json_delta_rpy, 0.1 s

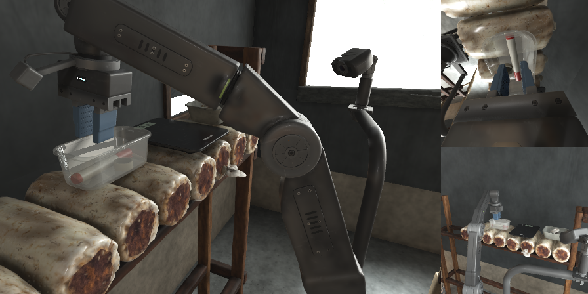R 410 83 190, 13 2 -99, 99 5 14, 25. Camera 33 425 342, 38 -86 -35, -91 -42 3

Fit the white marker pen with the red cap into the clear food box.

{"arm": {"position": {"x": -10.2, "y": -2.1, "z": 7.4}, "rotation": {"roll": 1.0, "pitch": -3.1, "yaw": 0.0}, "grip": 0.59}}
